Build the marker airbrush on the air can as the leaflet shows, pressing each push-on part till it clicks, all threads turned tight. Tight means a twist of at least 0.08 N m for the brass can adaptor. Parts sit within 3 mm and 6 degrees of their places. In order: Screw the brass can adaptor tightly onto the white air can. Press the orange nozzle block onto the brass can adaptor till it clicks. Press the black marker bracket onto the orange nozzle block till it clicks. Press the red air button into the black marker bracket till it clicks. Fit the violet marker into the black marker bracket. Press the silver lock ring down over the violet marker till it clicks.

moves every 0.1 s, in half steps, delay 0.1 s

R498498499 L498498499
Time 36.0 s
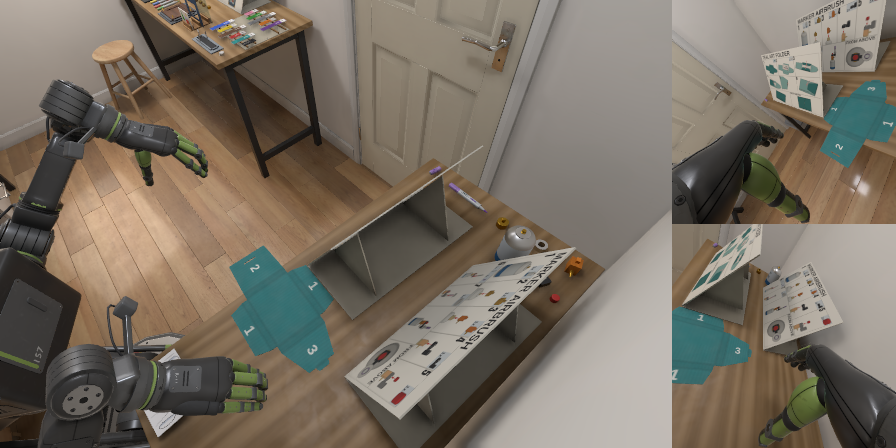C552 R438651284500600500599500516096t515488623i521606624m504606625r487607622l472604602e382650229 L398629388500600500402500482096t515512623i521394624m504394625r487393622l472396602e328619432

R498494499 L498496499
R497488501e500490500 L497488501e500490500
R497476501e500478500 L497476501e500478500
R498466499e500468500 L497466501e500468500
R498458499e500462500 L498458499e501462498
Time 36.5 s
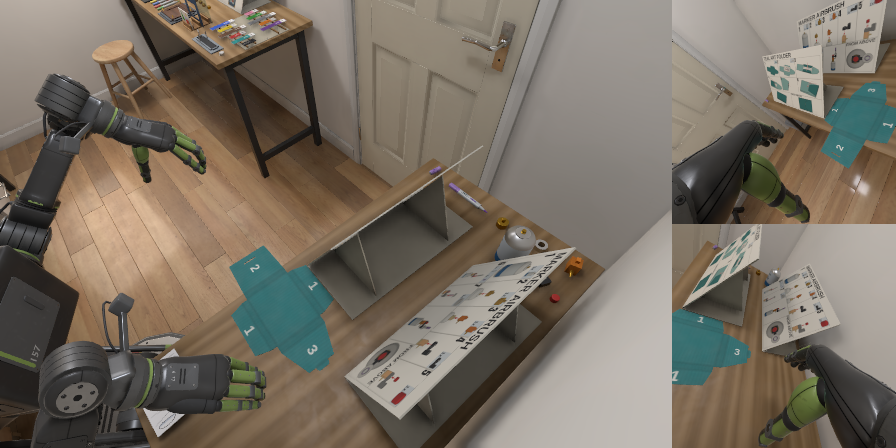C552 R438647284500600500599500516096t515488623i521606624m504606625r487607622l472604602e382647229 L398626388500600500402500482096t515512623i521394624m504394625r487393622l472396602e328617431

R498450499e501456503 L498450499e502458497
R498452499e501456503 L497452498e502458497
R497458501e502462501 L497458498e500460500
R497456501e502460501 L498456499e500458500
R498456499e500458500 L497456501e500458500
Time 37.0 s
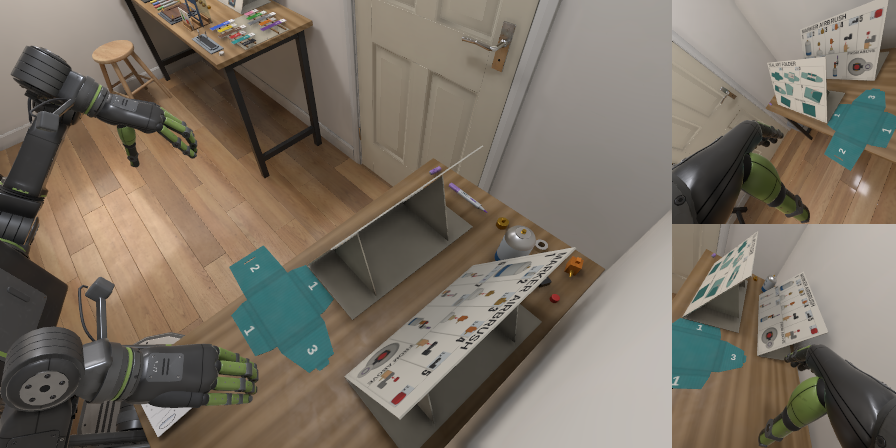C552 R438635284500600500599500516096t515488623i521606624m504606625r487607622l472604602e382636230 L398614388500600500402500482096t515512623i521394624m504394625r487393622l472396602e328606431

R498456499e500458500 L497456501e500460500
R498460499e500462500 L497460501e502462501
R497458501e500460500 L498458499e502460501
R497456501e500458500 L498456499e500458500
R497454498e500458500 L498454499e501458498
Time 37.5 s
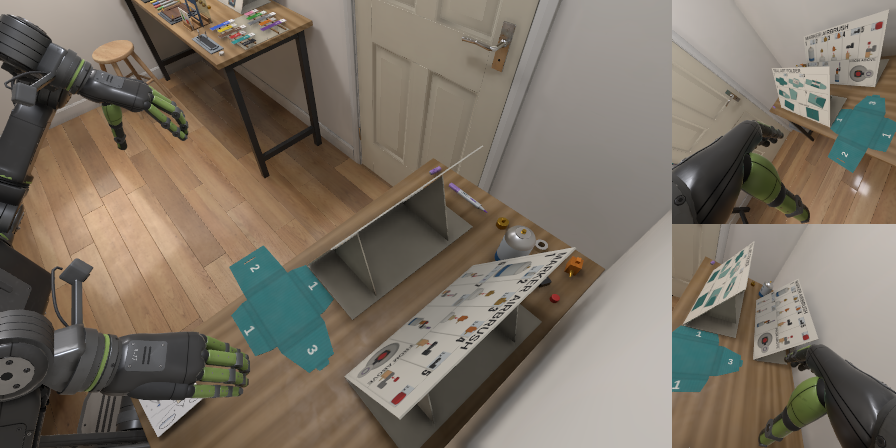C552 R438624284500600500599500516096t515488623i521606624m504606625r487607622l472604602e382624230 L398602388500600500402500482096t515512623i521394624m504394625r487393622l472396602e328594431

R497458498e500462500 L497458501e500460500
R498460499e500462500 L497460501e500462500
R497462501e500462500 L497462498e500462500
R497460501e500462500 L497460498e502462501
R498454499e502458501 L497454501e503458499
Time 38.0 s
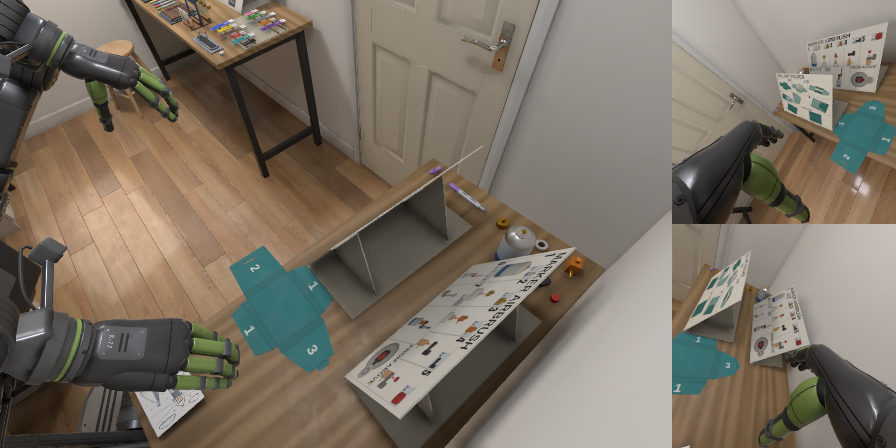C552 R438612284500600500599500516096t515488623i521606624m504606625r487607622l472604602e382611230 L398590388500600500402500482096t515512623i521394624m504394625r487393622l472396602e328581431

R498454499e502458501 L497454501e500458500
R497456501e500458500 L498458499e500458500
R497456501e500458500 L498456499e501458498
R497458498e500460500 L496458499e502460501
R497468498e499466497 L496466499e499464504
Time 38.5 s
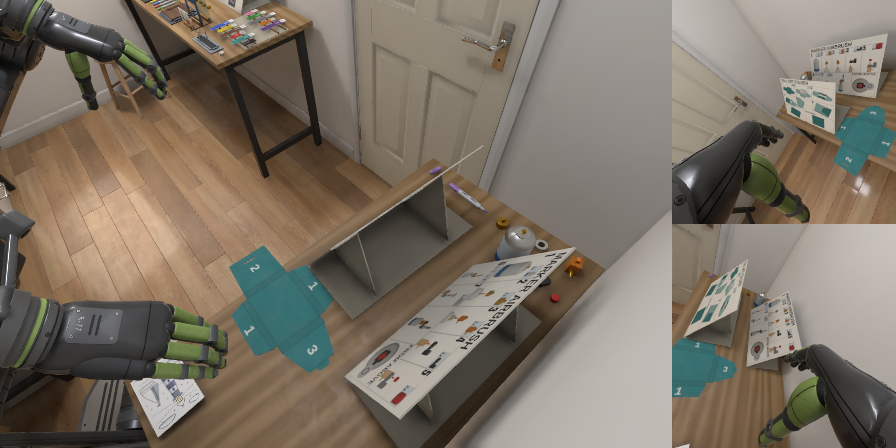C552 R438601284500600500599500516096t515488623i521606624m504606625r487607622l472604602e382601230 L398579388500600500402500482096t515512623i521394624m504394625r487393622l472396602e328571431

R497478501e499476497 L497478501e499474504
R497488501 L498490499
hold
hold
hold
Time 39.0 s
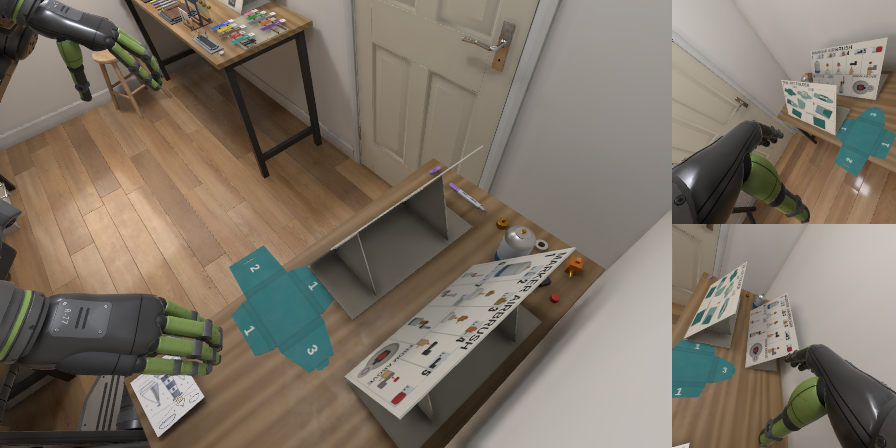C552 R438598284500600500599500516096t515488623i521606624m504606625r487607622l472604602e382596229 L398576388500600500402500482096t515512623i521394624m504394625r487393622l472396602e327566432

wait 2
R497498501
R497502505503498502500
R494508513508494503500e497502493
R490514522513492506500e495500490
R485520531520490510500e493500486
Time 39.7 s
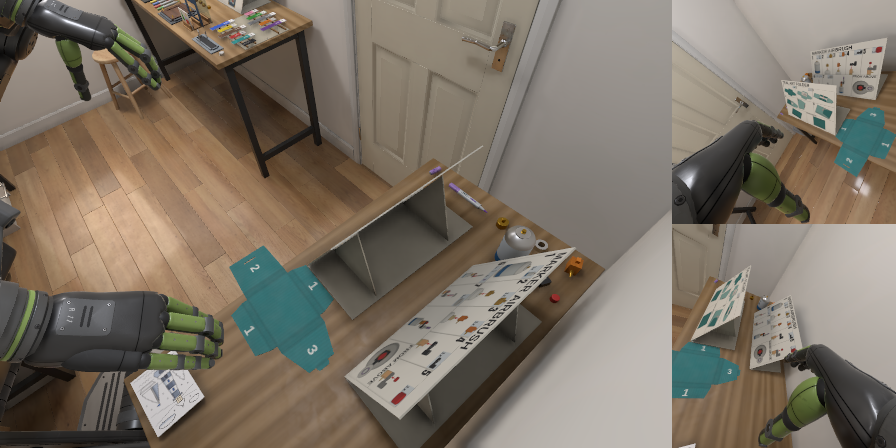C552 R437599287497600506598502520096t515488623i521606624m504606625r487607622l472604602e381596228 L398576388500600500402500482096t515512623i521394624m504394625r487393622l472396602e327566432

R480524537525490514500e493506486
R476526544530490517500e490508482
R468528549538490522500e490512479
R463524550544492528500e486512474
R459520552548494533500e482508472
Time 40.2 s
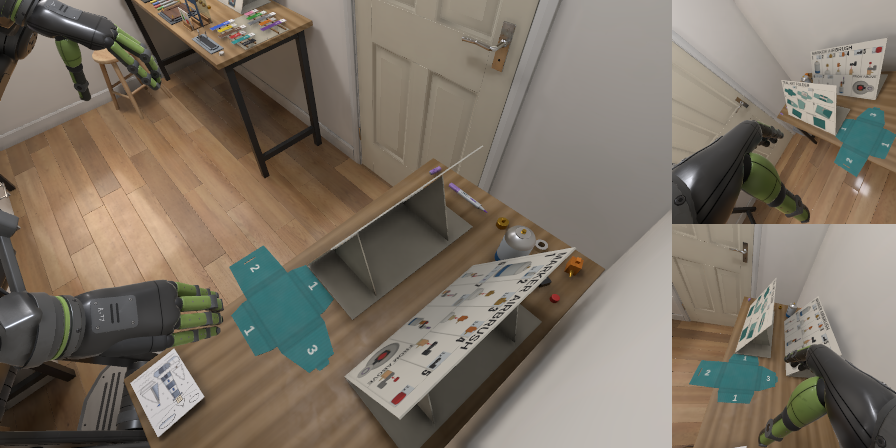C552 R429607301477591535594512531096t515488623i521606624m504606625r487607622l472604602e378598222 L398576388500600500402500482096t515512623i521394624m504394625r487393622l472396602e327565432

R457510548553500539500e481508471
R460498543557506544500e481514471
R467490536558512550500e477512469
R478482526559520555500e476514468
R493476515562526559500e475512469 L497498501
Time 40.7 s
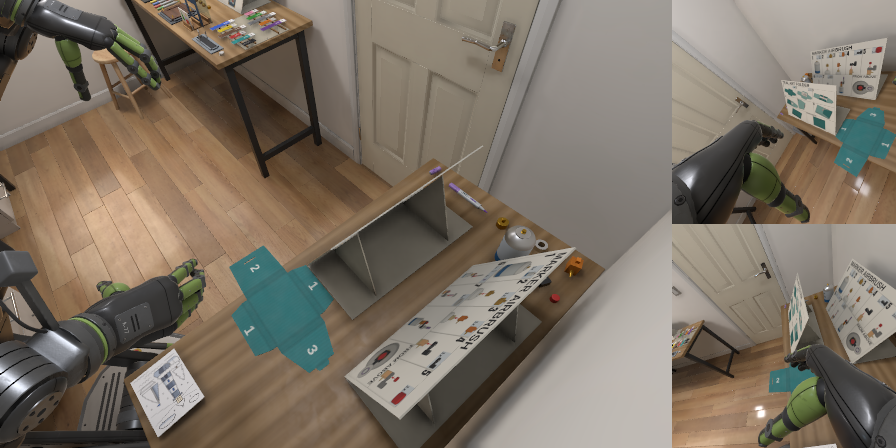C552 R420606313453551572588530536096t515488623i521606624m504606625r487607622l472604602e374600216 L398576388500600500402500482096t515512623i521394624m504394625r487393622l472396602e327566432

R511474502561532561500e475510472
R529478488555536562500e474514471
R542484475552538563500e476510475 Le503496499
R553494463548542562500e476508478
R559508453543542559500e475512476
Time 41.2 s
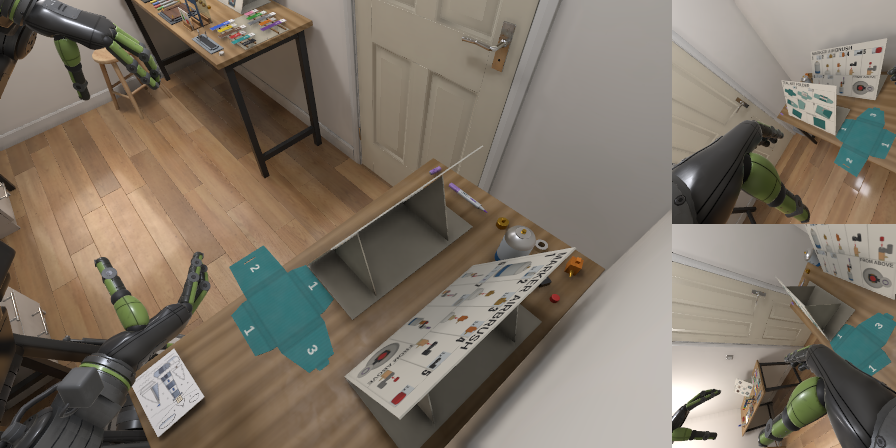C552 R427598311473480594573560534096t515488623i521606624m504606625r487607622l472604602e367603208 L398576388500600500402500482096t515512623i521394624m504394625r487393622l472396602e327565432

R557514446539540554500e477508480 Le500496500
R553524444532538550500e480506482
R548532445525536545500e484506485
R539532451523532539500e486502489 Le501500498
R529530459516524530500
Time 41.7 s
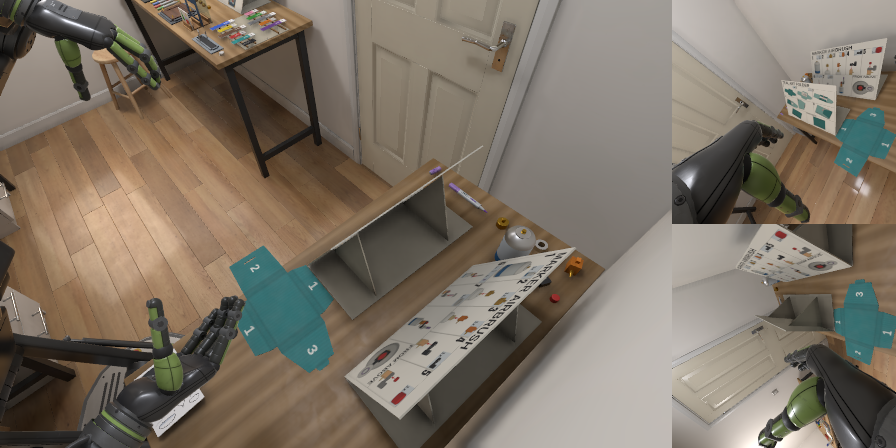C552 R445603296524450583551579533096t515488623i521606624m504606625r487607622l472604602e361605202 L398576388500600500402500482096t515512623i521394624m504394625r487393622l472396602e327565432

R519522467510518521500
R510512480508512513500
R502504494
hold
hold
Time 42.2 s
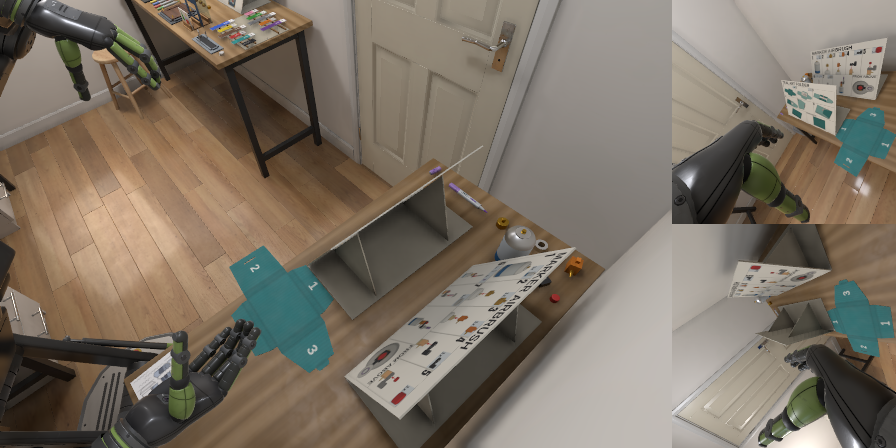C552 R450608289541447575544583534096t515488623i521606624m504606625r487607622l472604602e358606200 L398576388500600500402500482096t515512623i521394624m504394625r487393622l472396602e327565432

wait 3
R496494502
hold
R496496502499500502500
hold
hold
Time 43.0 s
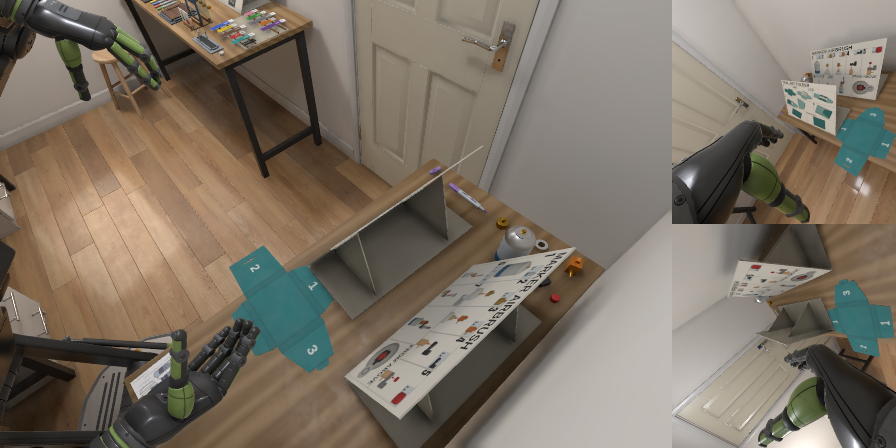C552 R449608289541448575543583534096t515488623i521606624m504606625r487607622l472604602e358605200 L398576388500600500402500482096t515512623i521394624m504394625r487393622l472396602e327565432

hold
R499494502503502499500
R505488508504504501500
R513480516508506505500
R521470523513510509500
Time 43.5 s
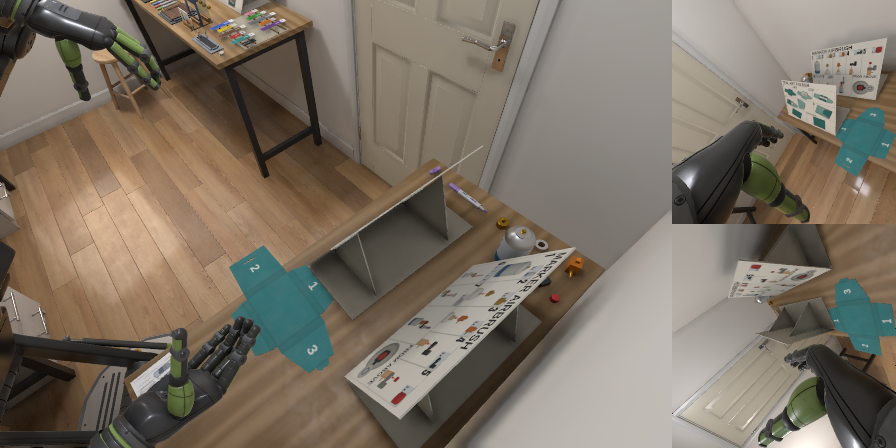C552 R450607290542447574544583535096t515488623i521606624m504606625r487607622l472604602e359606201 L398576388500600500402500482096t515512623i521394624m504394625r487393622l472396602e327565432

R526462529517512511500
R529458536519516515500
R530458541522518521500
R529458550524518525500e543482544
R525464557523520531500e548486555
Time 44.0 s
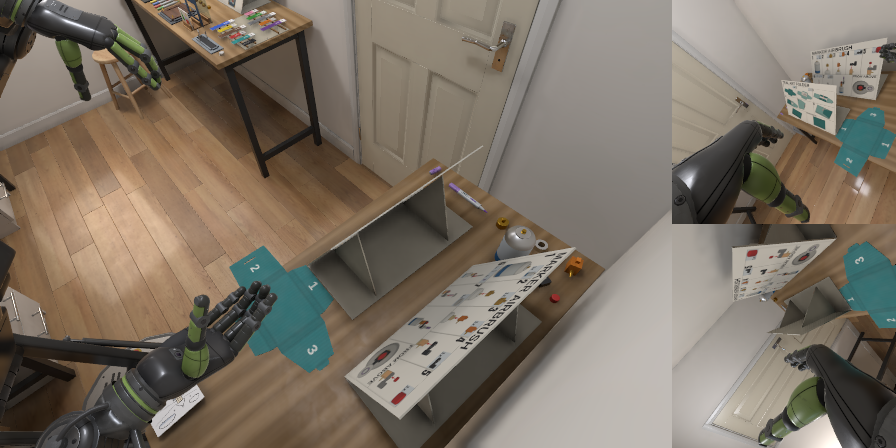C552 R459597298558442558538582544096t515488623i521606624m504606625r487607622l472604602e367601208 L398576388500600500402500482096t515512623i521394624m504394625r487393622l472396602e327565432

R518476564521522537500
R513486561519522544500
R509506544517524551500e532466554
R506526523513526556500e524474547
R502544504510526559500
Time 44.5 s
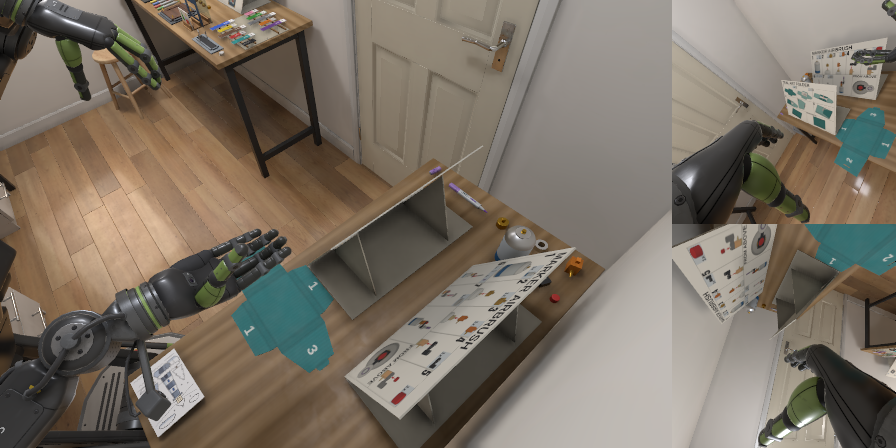C552 R466594312586461533517583554096t515488623i521606624m504606625r487607622l472604602e378595223 L398576388500600500402500482096t515512623i521394624m504394625r487393622l472396602e327565432

R499556483508526560500
R497564465509528563500
R490566453508530565500e501478513
R479560455508528565500e500474512
R468552460509526563500e501478513
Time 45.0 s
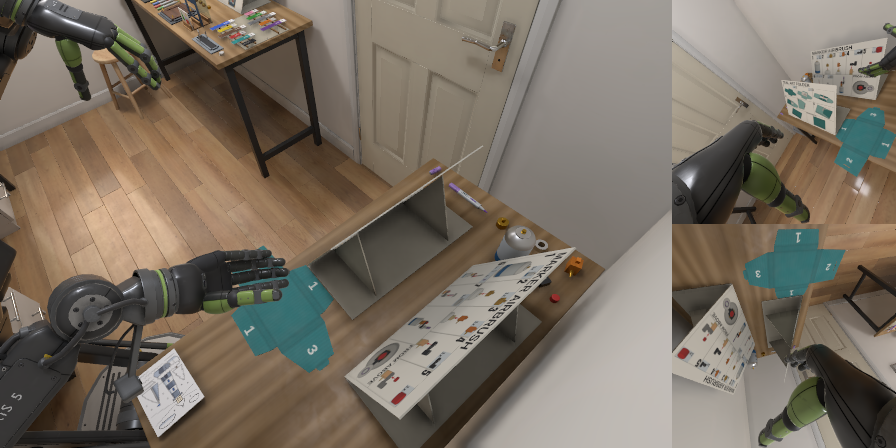C552 R466612306599515507484577561096t515488623i521606624m504606625r487607622l472604602e381589230 L398576388500600500402500482096t515512623i521394624m504394625r487393622l472396602e327565432

R459542468510522561500e499482509
R451530476511520557500e501484510
R447520482510516554500e499484509
R446510488511514553500e499484509
R446500496512512548500e501486510
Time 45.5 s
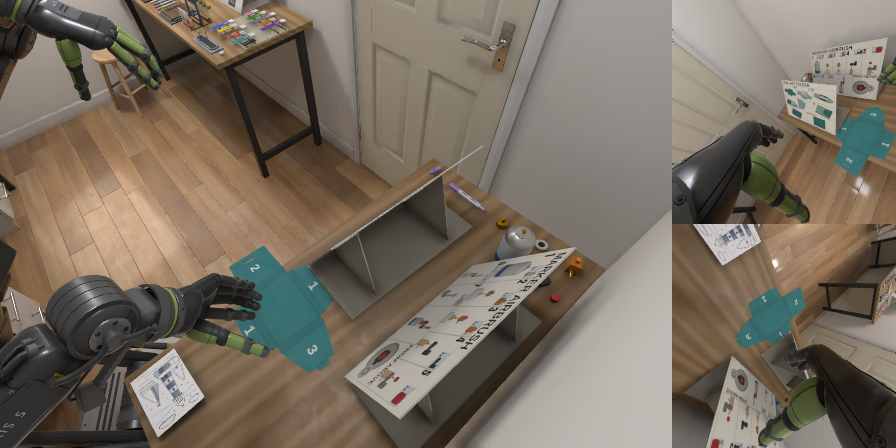C552 R454625297575566493459554573096t515488623i521606624m504606625r487607622l472604602e380583231 L398576388500600500402500482096t515512623i521394624m504394625r487393622l472396602e327565432

R448490499512508544500e499486509
R454486501513506539500e500492507
R458482502511504534500e500492507
R466482502510502528500e500490507
R472486499506502523500e500492507
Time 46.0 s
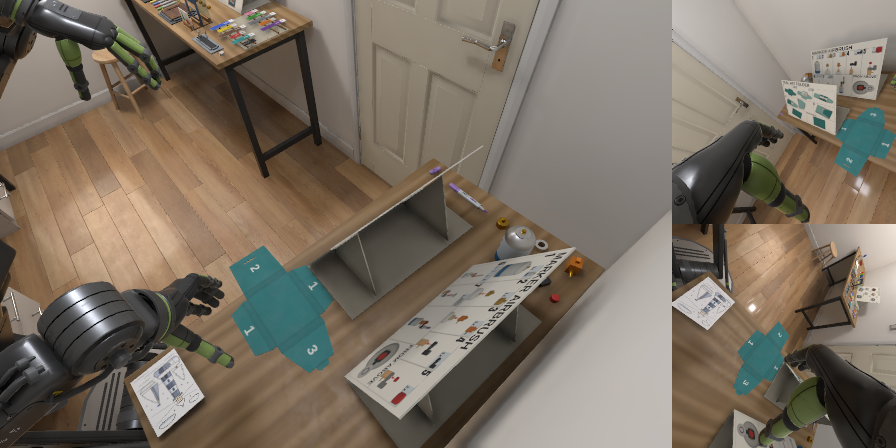C552 R440624297543590498448526581096t515488623i521606624m504606625r487607622l472604602e379580232 L398576388500600500402500482096t515512623i521394624m504394625r487393622l472396602e327565432

R478488497505502518500e501494506
R483492496504502512500
R489494498500502507500
hold
R498498499500500500500
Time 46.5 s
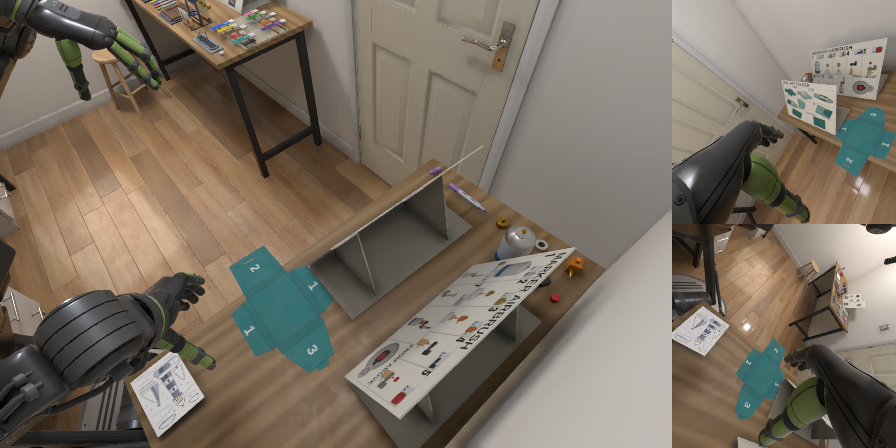C552 R434621297528596501447515583096t515488623i521606624m504606625r487607622l472604602e379578233 L398576388500600500402500482096t515512623i521394624m504394625r487393622l472396602e327565432

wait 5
R497498498
hold
R498498499
hold
hold
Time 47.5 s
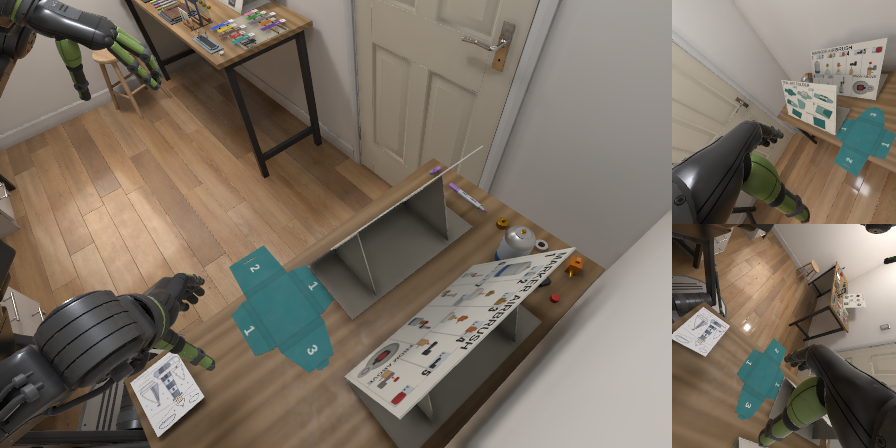C552 R434622297528596501447515583096t515488623i521606624m504606625r487607622l472604602e379578233 L398576388500600500402500482096t515512623i521394624m504394625r487393622l472396602e327565432

hold
L499502494497500501500
L501510484490500501500
L502518471483500504500
L503524459475500505500
L501532448468498508500
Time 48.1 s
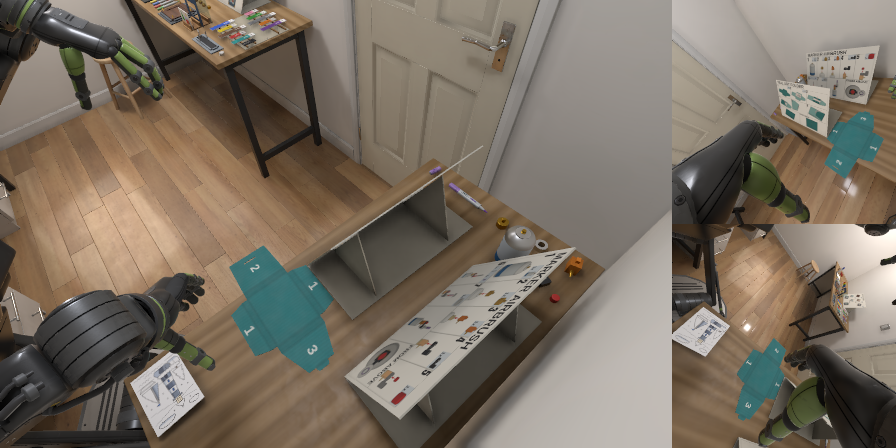C552 R434621297528596501447515583096t515488623i521606624m504606625r487607622l472604602e379578233 L399579383498600490402497483096t515512623i521394624m504394625r487393622l472396602e328567432

L499536440461496513500
L495538427453496517500
L490540420445492522500
L483538415441488528500
L477532411436486537500
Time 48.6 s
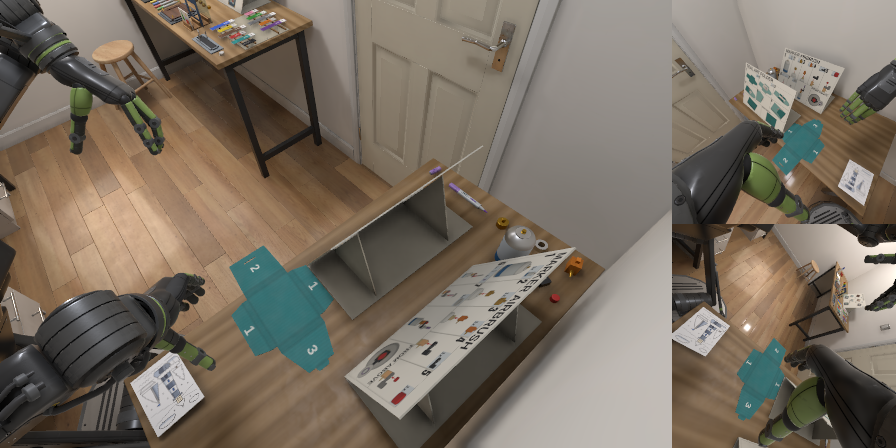C552 R434622297528596501447515583096t515488623i521606624m504606625r487607622l472604602e379578233 L398589363485585449405474484096t515512623i521394624m504394625r487393622l472396602e333575433

L472524410432482546500
L468514413427478557500
L468504417425474568500
L470496428427472579500
L476488441428472589500e510568507
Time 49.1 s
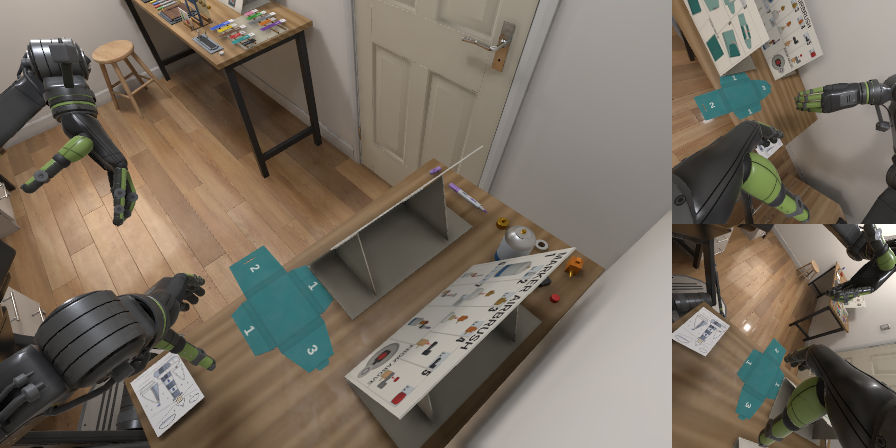C552 R434622297528596501447515583096t515488623i521606624m504606625r487607622l472604602e379578233 L390592337472521406435424502096t515512623i521394624m504394625r487393622l472396602e338588435

L482484455428472599500e509578504
L492484468431472610500e501574506
L504488483434476619500e498574503
Re501498506 L512498496438480624500e493574503
L518510505440484628500e486572503
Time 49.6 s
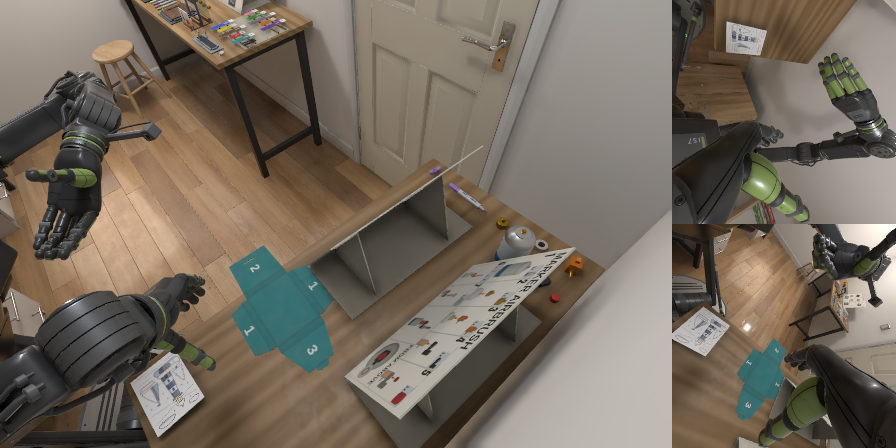C552 R434622297528596501447515583096t515488623i521606624m504606625r487607622l472604602e379579233 L390586328517450415520418553096t515512623i521394624m504394625r487393622l472396602e339607437

R497496501 L524524511441488631500e482566502
L525544514444492633500e478572500
L521554516447494633500e475568498
L515564517447496630500
L507574514447498625500
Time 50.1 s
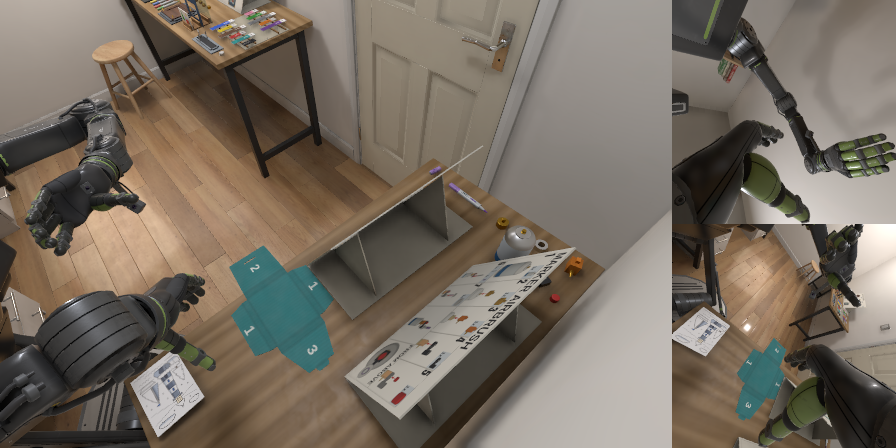C552 R434622297528596501446515583096t515488623i521606624m504606625r487607622l472604602e379578233 L399598332580479444560519578096t515512623i521394624m504394625r487393622l472396602e333625438

L499580509449500622500
L490584505453502617500
L481582504455500609500
L475578503460498603500e463538498
L468572498462498595500e468528498
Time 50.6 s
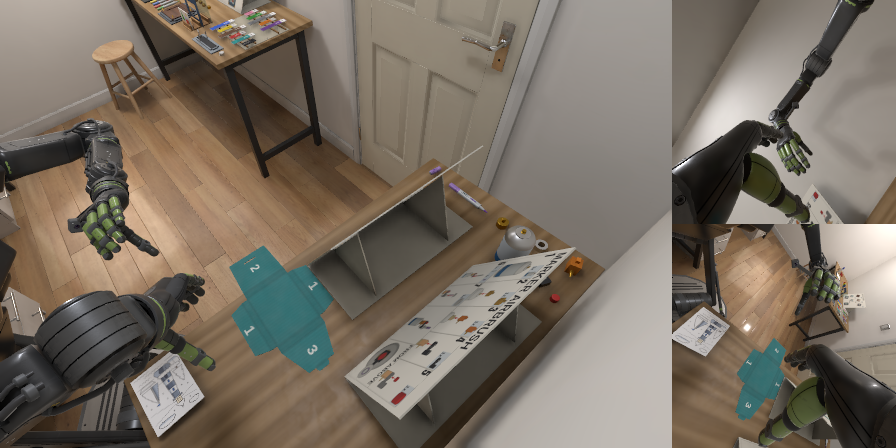C552 R434622297528596501447515583096t515488623i521606624m504606625r487607622l472604602e379578233 L397623334567542439492586550096t515512623i521394624m504394625r487393622l472396602e324639437

L464566496465498587500
L464560496470498579500
L464550496475498567500
L464540496479496558500
L467532495483498548500
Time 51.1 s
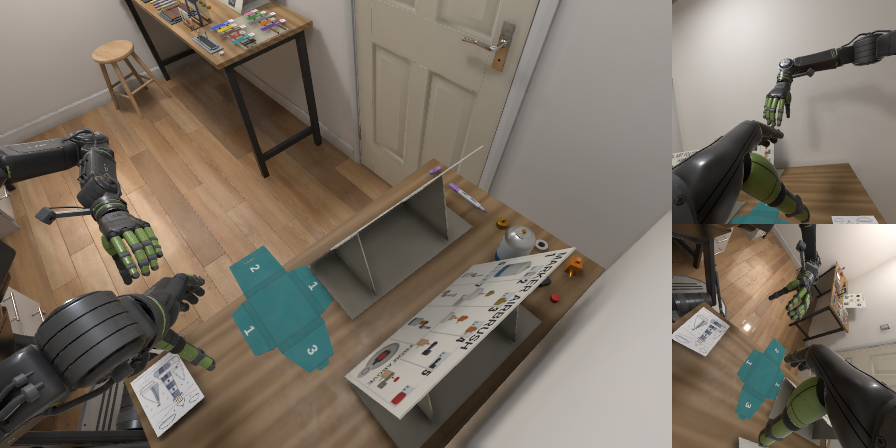C552 R434622297528596501447515583096t515488623i521606624m504606625r487607622l472604602e379578233 L386641333528558424430567525096t515512623i521394624m504394625r487393622l472396602e315646437

L474524495488498537500
L481518497491498528500
L488510497495500516500
L494502498498500506500
L497498501
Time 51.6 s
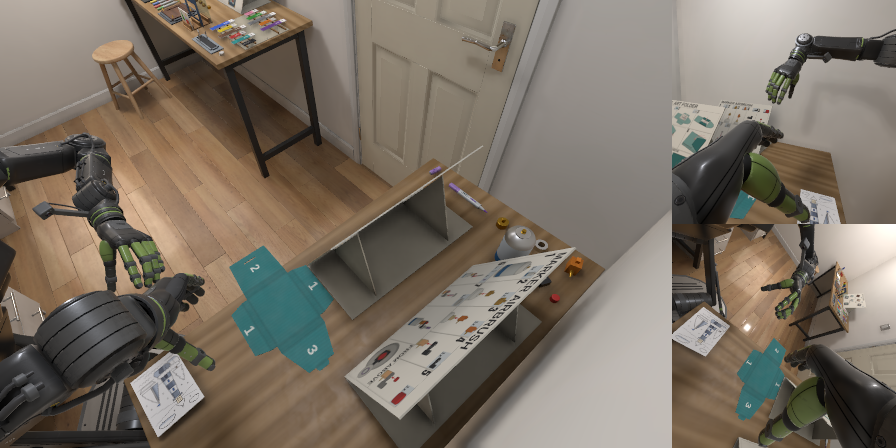C552 R434622297528596501447515583096t515488623i521606624m504606625r487607622l472604602e379578233 L381646332514556418413547518096t515512623i521394624m504394625r487393622l472396602e311649436

hold
hold
L498498499
hold
hold
L497496498
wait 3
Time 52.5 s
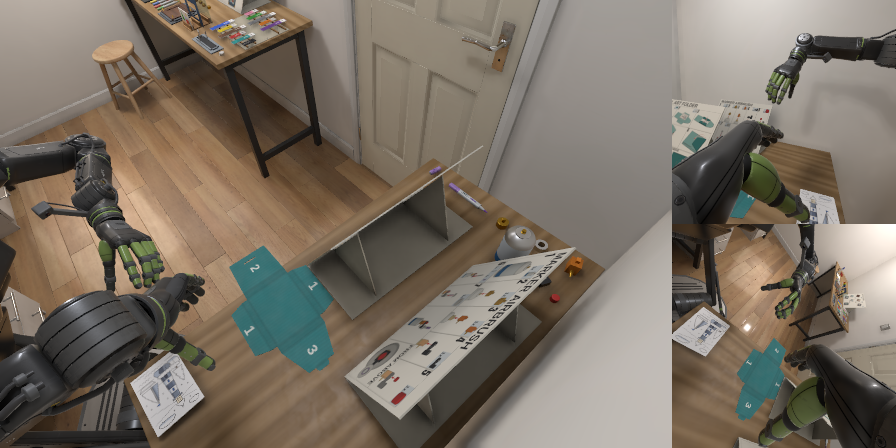C552 R434622297528596501446515583096t515488623i521606624m504606625r487607622l472604602e379578233 L380646332514556419413547518096t515512623i521394624m504394625r487393622l472396602e311649436

B501501500
B504504499
B508507497
B512510495
B516513494
B520516493
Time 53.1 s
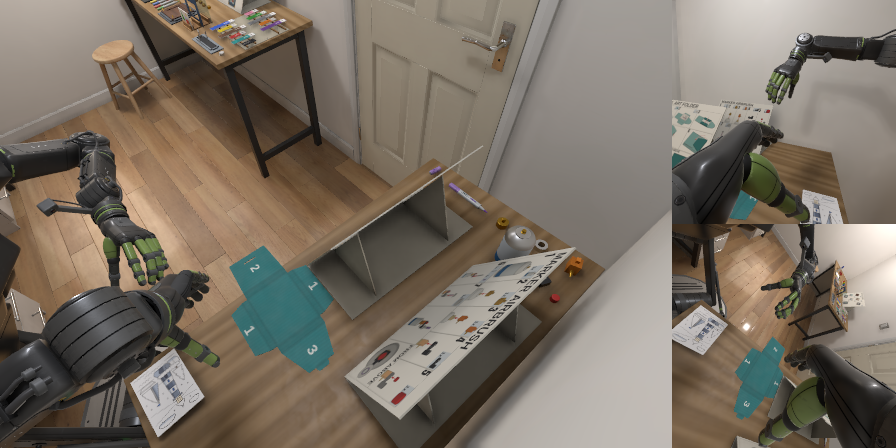C552 R436621298528596501447515584096t515488623i521606624m504606625r487607622l472604602e381578236 L383646334513557419414547519096t515512623i521394624m504394625r487393622l472396602e315649439

B523519492
B526522491
B530525490
B533528489
B536530487
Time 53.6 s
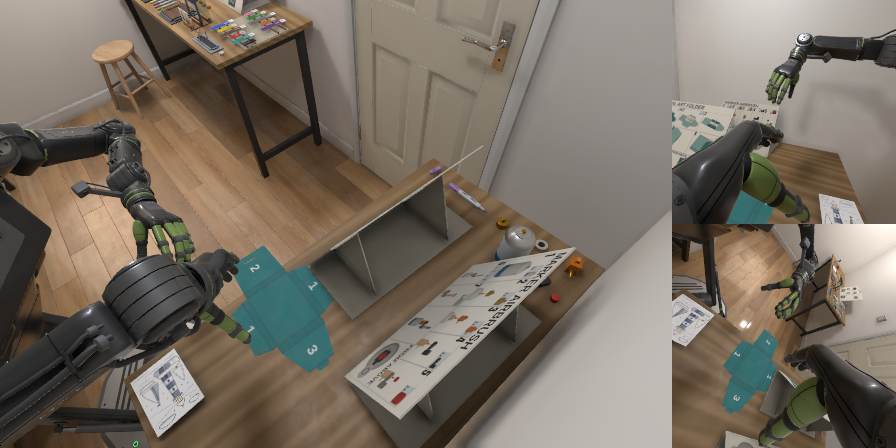C552 R447622307528596500450515585096t515488623i521606624m504606625r487607622l472604602e390578246 L395646344510556418414547521096t515512623i521394624m504394625r487393622l472396602e330649452

B539533486
B541535485
B544537485
B547538484
B549540483
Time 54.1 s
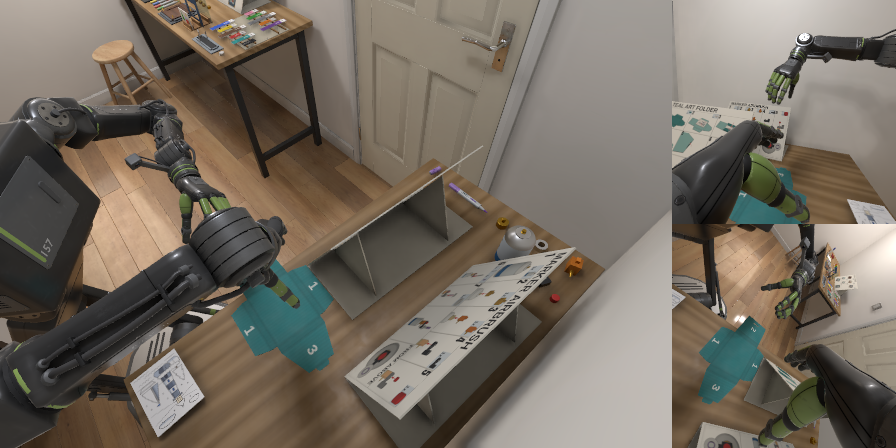C552 R465622321528596499455515588096t515488623i521606624m504606625r487607622l472604602e405578262 L415646361506556418415547526096t515512623i521394624m504394625r487393622l472396602e356649471

B550542482
B552543482
B554544481
B555546481
B555546481
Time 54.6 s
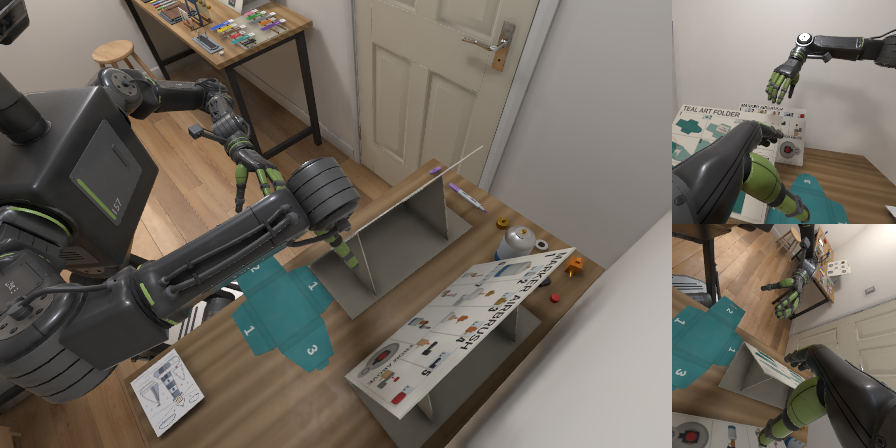C552 R490621336528596497461515591096t515488623i521606624m504606625r487607622l472604602e425578282 L442646379500556417417547532096t515512623i521394624m504394625r487393622l472396602e391649494

B557547480
B557547480
B557547480
B557547480
B556546481
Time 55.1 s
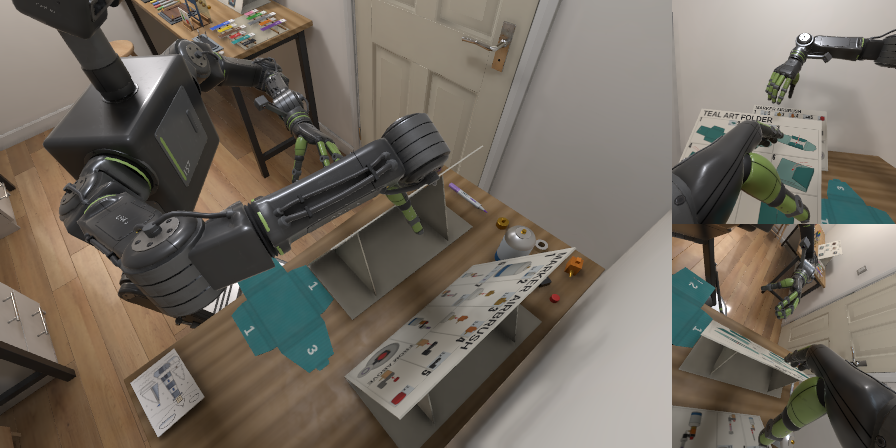C552 R518622351528596494468515594096t515488623i521606624m504606625r487607622l472604602e449578302 L474646398494556418420547538096t515512623i521394624m504394625r487393622l472396602e431649516

B555545481
B554545481
B553544481
B552543482
B550542483
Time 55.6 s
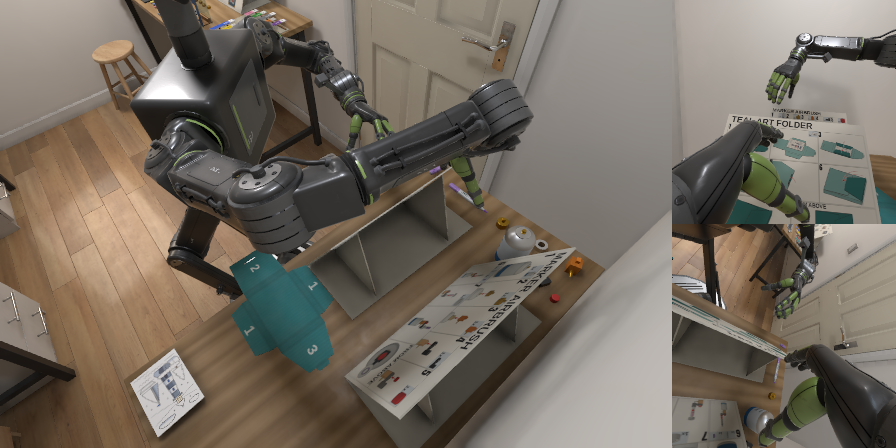C552 R546622364527596492475515596096t515488623i521606624m504606625r487607622l472604602e474578320 L506646414488556418423547544096t515512623i521394624m504394625r487393622l472396602e472649535

B549540483
B547538483
B544536485
B541535486
B538532487
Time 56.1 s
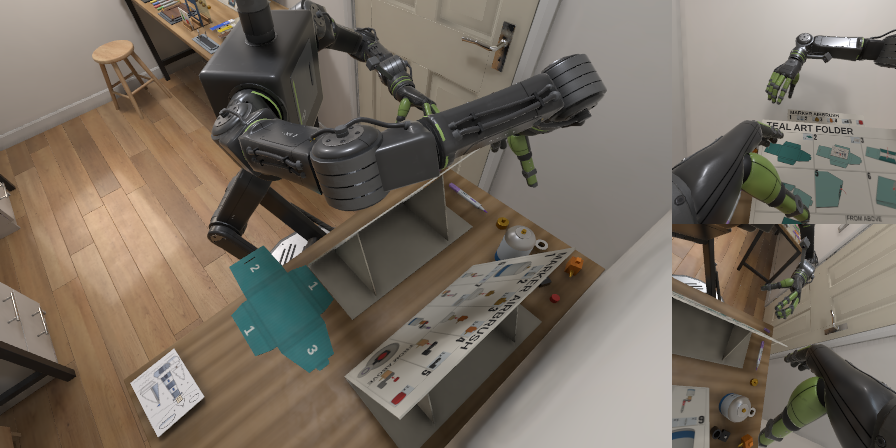C552 R571622373527596491481515597096t515488623i521606624m504606625r487607622l472604602e496578334 L534646426482556419426547549096t515512623i521394624m504394625r487393622l472396602e508649548

B535529487
B532527488
B529525490
B525521491
B522518492
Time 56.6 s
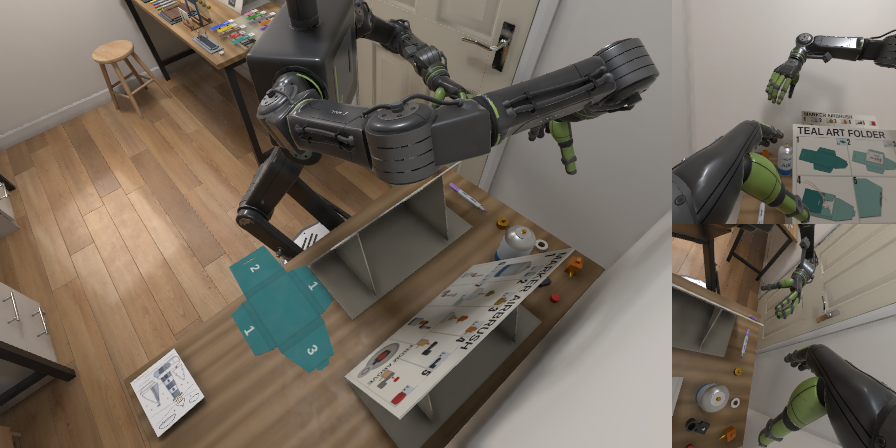C552 R590622379526596489486515598096t515488623i521606624m504606625r487607622l472604602e513578343 L555646433479556420428547552096t515512623i521394624m504394625r487393622l472396602e535649557

B519516494
B515513495
B511509496
B507506497
hold
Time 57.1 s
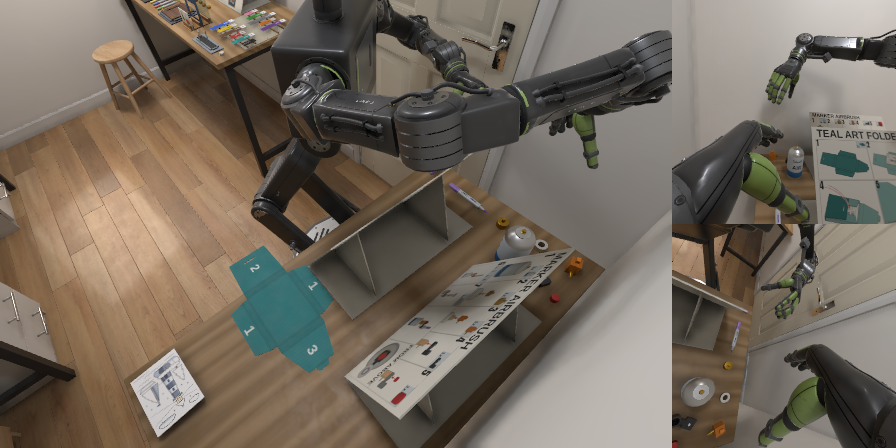C552 R600622381526596489488515598096t515488623i521606624m504606625r487607622l472604602e521578347 L566646436477556421430547554096t515512623i521394624m504394625r487393622l472396602e548649560

hold
hold
hold
hold
hold
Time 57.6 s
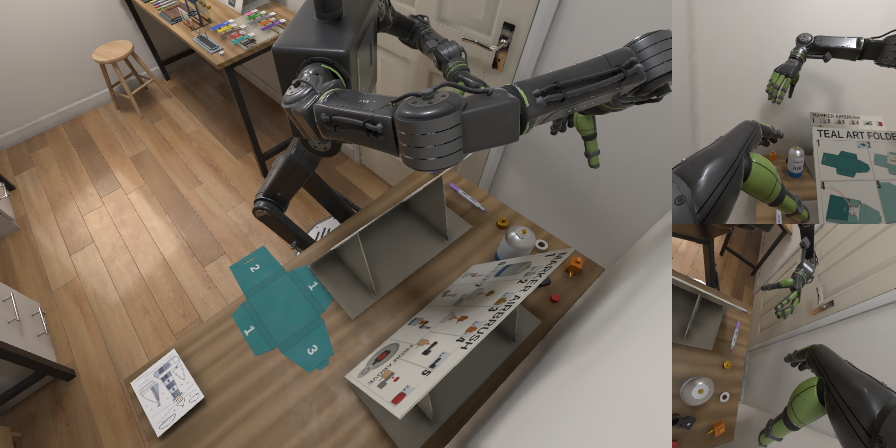C552 R599621381526596489488515598096t515488623i521606624m504606625r487607622l472604602e522578348 L566646436477556421430547554096t515512623i521394624m504394625r487393622l472396602e550649561

hold
hold
hold
hold
hold
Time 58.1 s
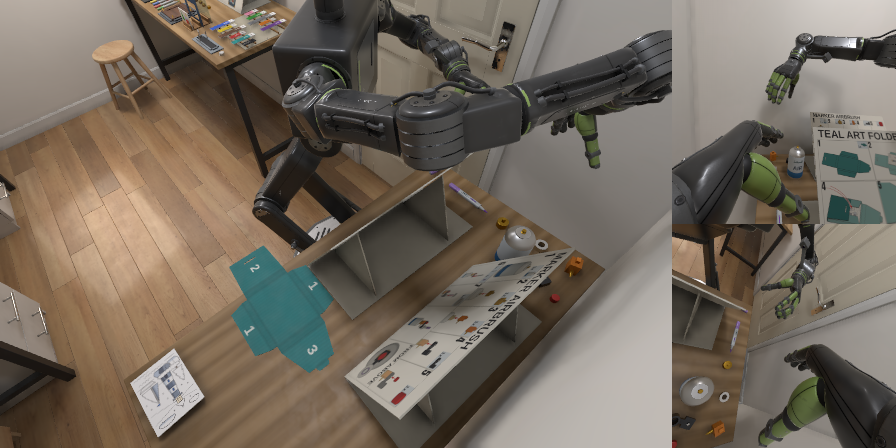C552 R600622381526596489488515598096t515488623i521606624m504606625r487607622l472604602e522578348 L567646436477556421430547554096t515512623i521394624m504394625r487393622l472396602e550649560

hold
Ri501500500r500487501l500497502
Ri502500500m501500500r500460494l502476507
Ri502500500m502500500r502439468l506444494
Rm502500500r503449451l507439465
Rr502476453l504462454
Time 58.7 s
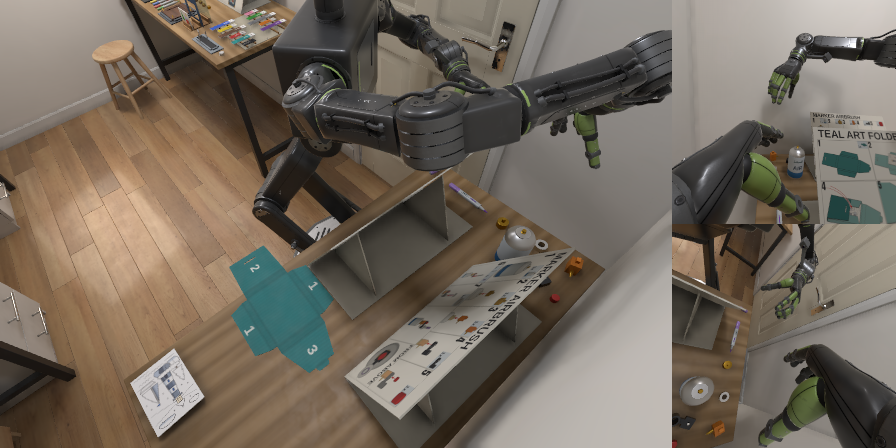C552 R600622381526596489488515598096t515488623i523605624m505606625r487564614l474576609e522578348 L567646436477556421430547554096t515512623i521394624m504394625r487393622l472396602e550649560

Rr501496474l501491465
Rl500500488
Rt500502501i501497501m500498500l501501495
R495516504501500503500t500512501i501485501m500488500
R492542509502500504500
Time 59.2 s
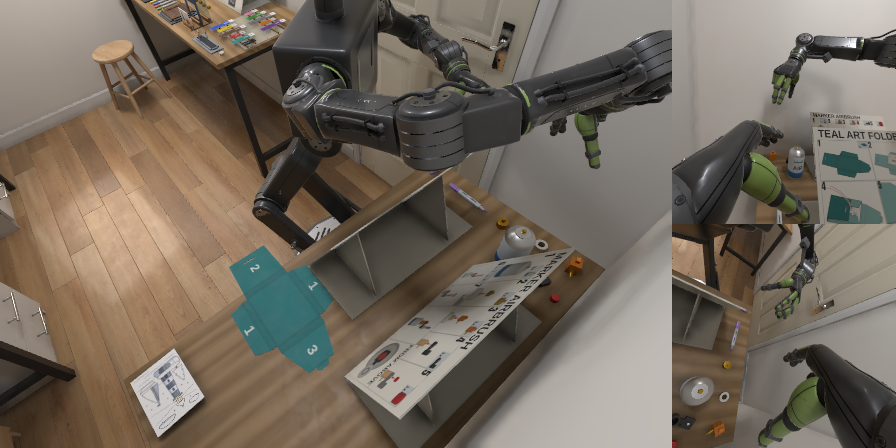C552 R600622381526596489488515598096t515488623i523605624m506606625r490540567l478538562e522578348 L567646436477556421430547554096t515512623i521394624m504394625r487393622l472396602e550649560

R491566513503500507500t500513501i500489500m500488500
R489582517503498509500t500512500i500490500m500488500e512536496
R486594517505498510500t500513500i500488500m500488500e514538497
R486598517507500512500t500511500i500490500m500488500e513540499
R487598520507500512500i499498500m500497500r500500499l500500499
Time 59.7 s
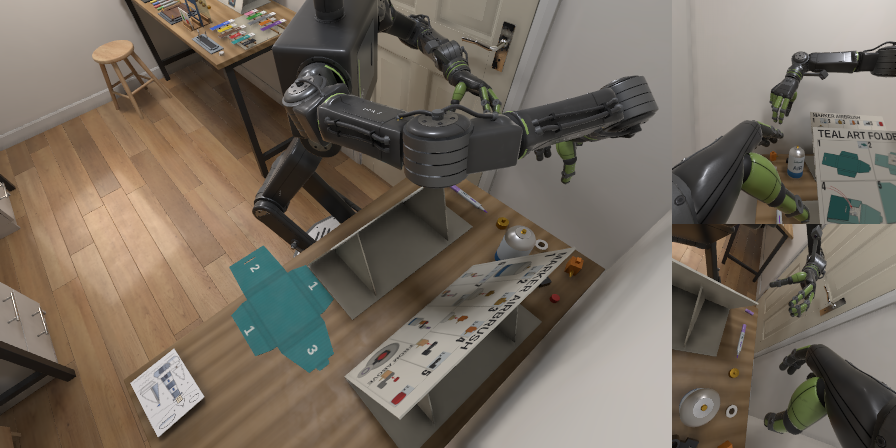C552 R597641385519598492486511598062t515508625i524583626m506586625r490540566l479539560e524586346 L567646436477556421430547554096t515512623i521394624m504394625r487393622l472396602e550649560

R486600522505498510500t500499500i500498500m500499500
R486598522505498510500t500501500i500498500m500498500
R487596520504498512500t501515498i499490499m500490498r500500499l500501499e525550516
R487588520504498512500t500501500i500499500m500499500r500500501l500500501e523542520
R487578520505498510500t500499500m501500500l500500501
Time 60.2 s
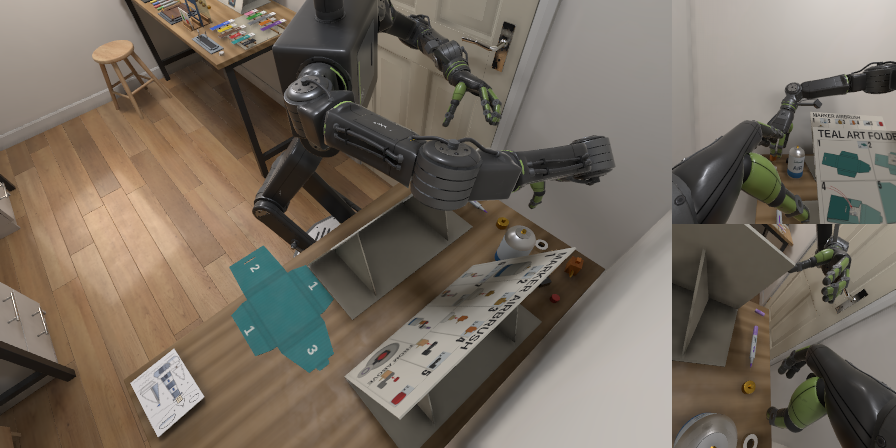C552 R594669391507600497484504599046t515516624i524576625m506578625r490540565l479539559e530600348 L567646436477556421430547554096t515512623i521394624m504394625r487393622l472396602e550649560

R489564514505498508500m500503501
R492552509504500505500
R495544504501500503500
R496534502
R497520501
